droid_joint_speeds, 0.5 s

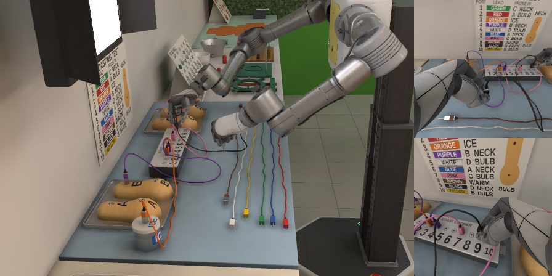R joints 63 21 -83 79 17 -38 117, 717 143 87, 5 60 -80, 100 -2 5, 2, tips 16 37 134, 17 62 135, 7 49 67, -11 46 60. L joints -3 97 -38 112 -10 0 139, 510 442 154, 14 -56 -82, -97 -24 0, 2, tips 16 -37 134, 17 -63 136, 7 -49 68, -11 -46 60. Torso joints 807. Base. Camera 372 1857 801, 12 -90 -41, -99 -11 -5

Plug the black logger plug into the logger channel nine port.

[-0.04, -0.04, 0.00, -0.09, -0.01, 0.05, -0.02, 1.00, 0.000, 0.002, -0.001, 0.000, 0.000, 0.002, 0.000, 0.000, 0.000, 0.000, 0.000, 0.000, 0.01, 0.00, -0.01, 0.00, 0.00, 0.00, 0.00, 1.00, 0.000, 0.000, 0.000, 0.000, 0.000, 0.000, 0.000, 0.000, 0.000, 0.000, 0.000, 0.000, 0.000, 0.000, 0.000, 0.000]
